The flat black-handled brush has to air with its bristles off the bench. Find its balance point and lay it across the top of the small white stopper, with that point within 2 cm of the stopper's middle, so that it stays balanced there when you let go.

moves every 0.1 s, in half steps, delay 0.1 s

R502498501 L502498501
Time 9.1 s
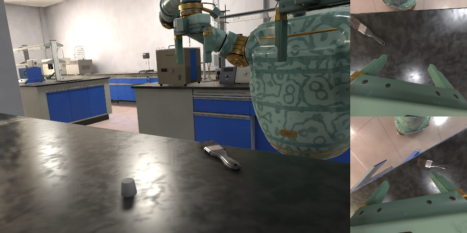C512 R514503452500600501564500423110e498459522 L560504366500600500564500423110e630468363

R502500501500502500500
R501502498499506497500
R502506497499512495500
R505510496497518493500 L500500500
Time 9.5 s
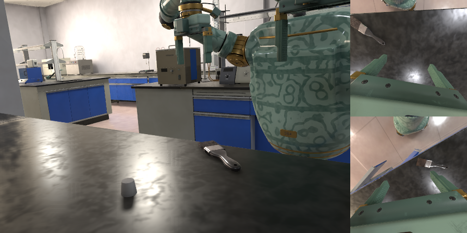C512 R514503452502600500560499420110e498460522 L560504366500600500564500423110e630468363

R507512492496524491500
R506516490496532488500
R507520488496534488500
R508522486496534488495
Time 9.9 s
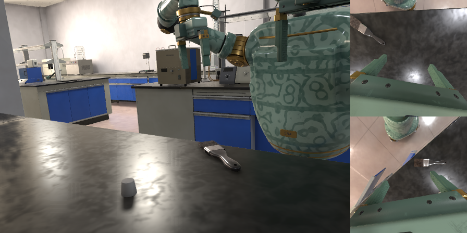C512 R516507450510599496541493409110e495465522 L560504366500600500564500423110e630468363

R510524483496534488500
R509530482496536488497
R510532480496534488500
R511534478495534485497
